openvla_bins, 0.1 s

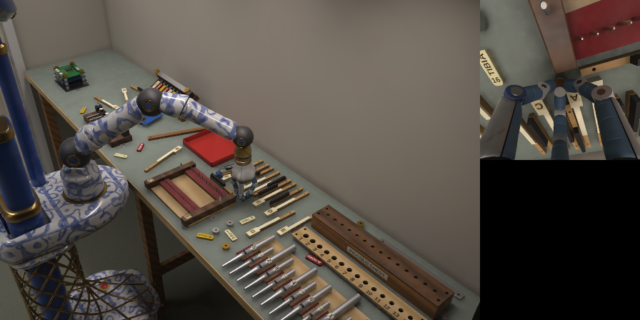R 13 128 1787, 1 82 57, 18 -56 81, 12, tips 0 -15 146, 13 7 146, -12 7 146. Base. Camera 1153, -2 -82 -57

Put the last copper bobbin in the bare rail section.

126 118 124 127 129 129 0 128 128 128 128 128 128 128 128 128 128 128 128
